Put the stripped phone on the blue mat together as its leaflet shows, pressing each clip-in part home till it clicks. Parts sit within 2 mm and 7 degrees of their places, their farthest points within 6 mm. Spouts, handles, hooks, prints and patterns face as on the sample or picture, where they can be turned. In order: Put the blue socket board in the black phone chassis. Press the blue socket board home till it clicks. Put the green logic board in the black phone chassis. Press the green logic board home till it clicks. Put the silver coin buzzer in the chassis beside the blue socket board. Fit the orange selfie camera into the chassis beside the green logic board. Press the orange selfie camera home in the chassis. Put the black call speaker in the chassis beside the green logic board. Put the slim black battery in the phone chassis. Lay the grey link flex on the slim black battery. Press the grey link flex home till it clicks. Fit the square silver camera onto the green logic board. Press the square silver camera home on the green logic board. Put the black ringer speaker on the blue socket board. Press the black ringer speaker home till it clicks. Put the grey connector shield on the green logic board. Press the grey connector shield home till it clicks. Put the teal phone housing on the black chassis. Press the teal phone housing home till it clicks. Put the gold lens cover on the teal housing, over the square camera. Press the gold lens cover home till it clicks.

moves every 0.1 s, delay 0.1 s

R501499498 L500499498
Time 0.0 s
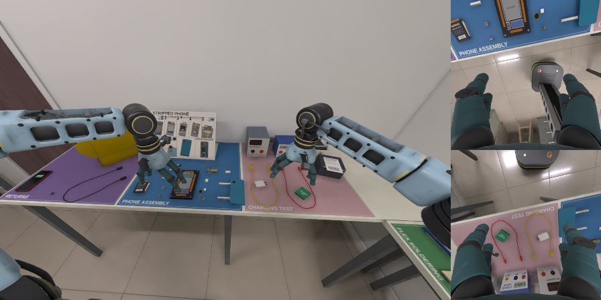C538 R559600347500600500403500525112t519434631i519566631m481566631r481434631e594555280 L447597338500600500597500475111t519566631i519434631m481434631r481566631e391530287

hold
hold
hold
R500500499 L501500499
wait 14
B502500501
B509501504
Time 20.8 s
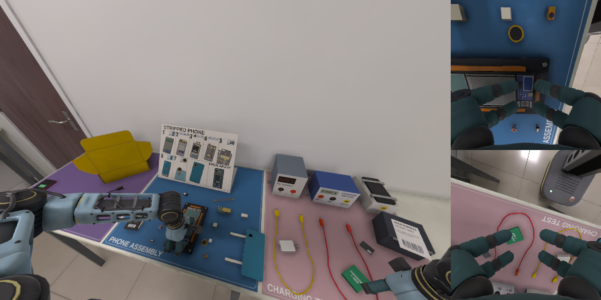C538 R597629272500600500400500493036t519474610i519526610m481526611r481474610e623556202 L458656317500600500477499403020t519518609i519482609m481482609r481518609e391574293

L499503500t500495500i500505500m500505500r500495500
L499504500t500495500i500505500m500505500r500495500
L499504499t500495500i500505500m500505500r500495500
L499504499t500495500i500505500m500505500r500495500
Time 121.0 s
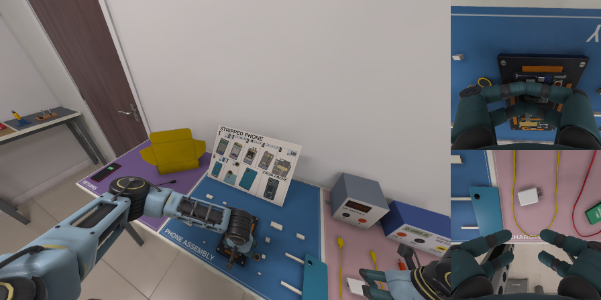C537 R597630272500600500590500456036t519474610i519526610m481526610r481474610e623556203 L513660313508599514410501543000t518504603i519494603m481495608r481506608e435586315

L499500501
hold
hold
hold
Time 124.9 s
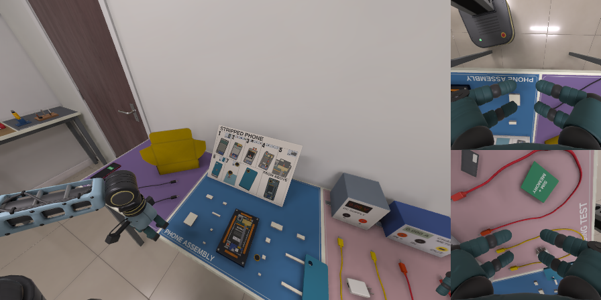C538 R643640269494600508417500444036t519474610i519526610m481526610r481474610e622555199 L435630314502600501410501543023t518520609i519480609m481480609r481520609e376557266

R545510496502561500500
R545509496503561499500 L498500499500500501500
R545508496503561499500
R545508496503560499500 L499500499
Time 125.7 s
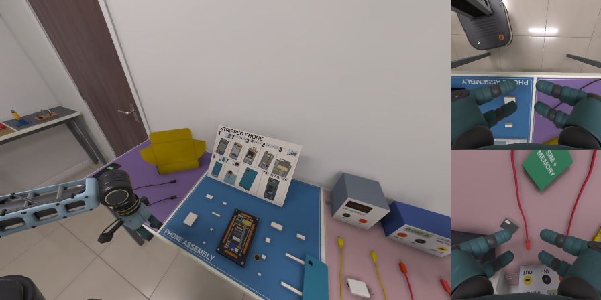C538 R671646268509599511423500564036t519474610i519526610m481526610r481474610e625559208 L432630314500600500410500543023t518520609i519480609m481480609r481520609e376557265

R535514497501548497500
R526519498501536498500
R516520499500523498500
R508519499
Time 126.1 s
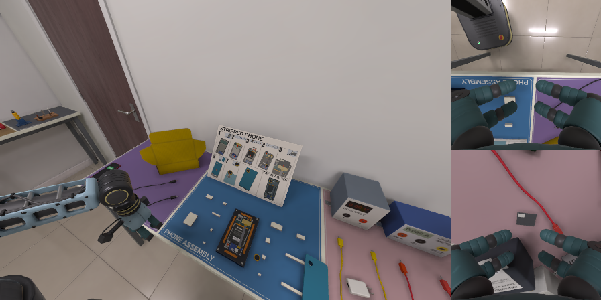C538 R681650267515599507460500592036t519474610i519526610m481526610r481474610e625562213 L432630314500600500410500543023t518520609i519480609m481480609r481520609e376557265

R503515498500505499500r500498502
Rr500496504
hold
Rr500495505
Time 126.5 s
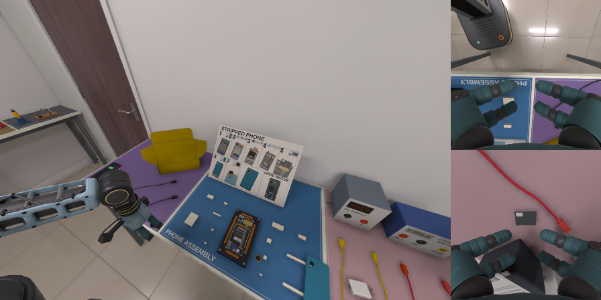C538 R685653267519598504471502596036t519474610i519526610m481526610r481477607e628564217 L433631314501600500410501543023t518520609i519480609m481480609r481520609e378557265

Rr500494506
Rr500493507
hold
Rr500493507
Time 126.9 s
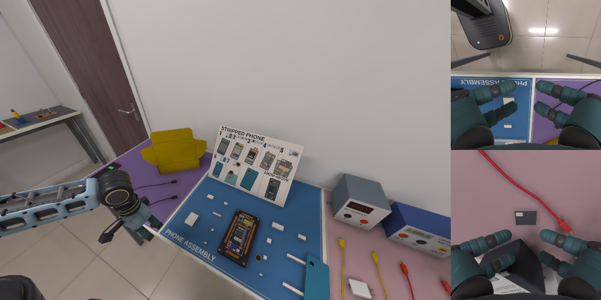C538 R685653267520598503471503596036t519474610i519526610m481526610r481476608e628564217 L433631313501600500410501543023t518520609i519480609m481480609r481520609e378557265

Rr500493507 L504497498
Rr500493507 L506497498
R503509495r500492506 L508497498
L508497498
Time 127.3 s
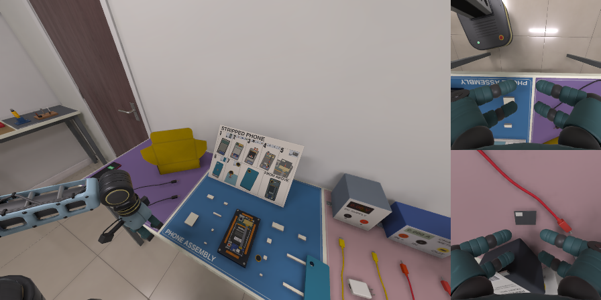C538 R685652267520598502471504596036t519474610i519526610m481526610r481475610e628564217 L434630313501600500410501543023t518520609i519480609m481480609r481520609e378557265

hold
hold
hold
R504518494505497506500
R505527493506496508500
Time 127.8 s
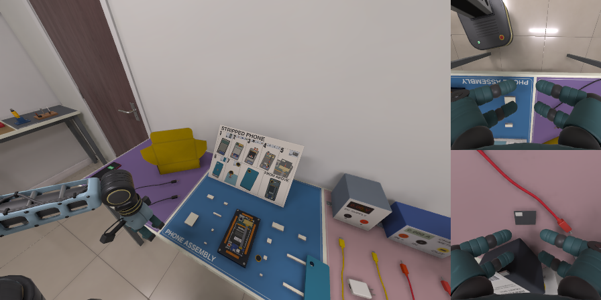C538 R685653267520598502471504596036t519474610i519526610m481526610r481474610e628565217 L435630313501600500410501543023t518520609i519480609m481480609r481520609e378557266

R506536493r500492506
R507540493r500492506
R507534497505497507500r500496503
R501518500r500502498
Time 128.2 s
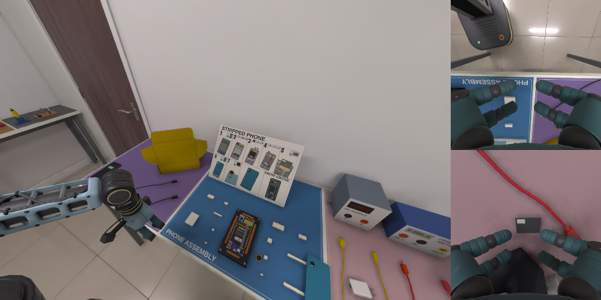C538 R685662267516599506469499595036t519474610i519526610m481526610r481468615e626569222 L434629313500600500410500543023t518520609i519480609m481480609r481520609e377557267

Ri500502502r500505496
R495509501t500499501i500504504r500505495
Rt500498502r500503497
Ri500505505
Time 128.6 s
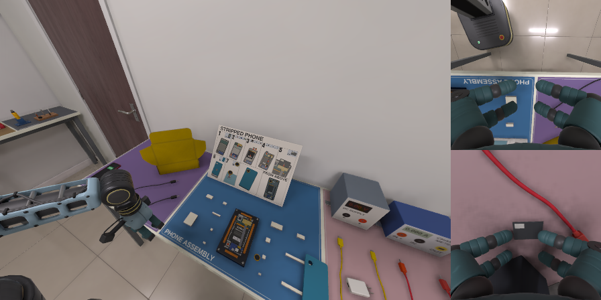C538 R685663267513599508468496595032t519475609i519523607m481526610r481473611e626570223 L434630314501600500410500543023t518520609i519480609m481480609r481520609e377557266

Ri500506506
Rt500497503i500507507
Rt500505501i500498504m500496499r500503498
Rt500505500i500497502
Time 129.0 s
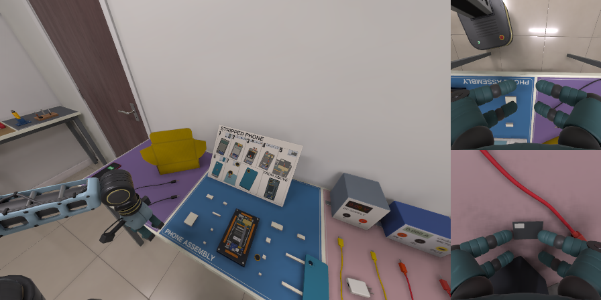C538 R685663267512599508468496595032t519475609i519523608m481526610r481474611e626570223 L434630314501600500410500543023t518520609i519480609m481480609r481520609e377557267

Ri500497502r500504499
Rt500499500i500497502m500495500r500505500
Rt500498501i500498503m500495500r500505500
Ri500498503m500495500r500505500
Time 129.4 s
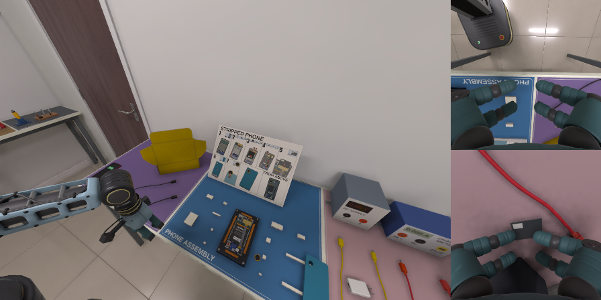C538 R685664267512599508468496595021t518479608i519515605m481520609r481479609e626570223 L434630314500600500410500543023t518520609i519480609m481480609r481520609e377557266

Ri500498504m500495500r500505500
Ri500499504m500495500r500505500
Ri500499504m500495500r500505500
Ri500499504m500495500r500505500
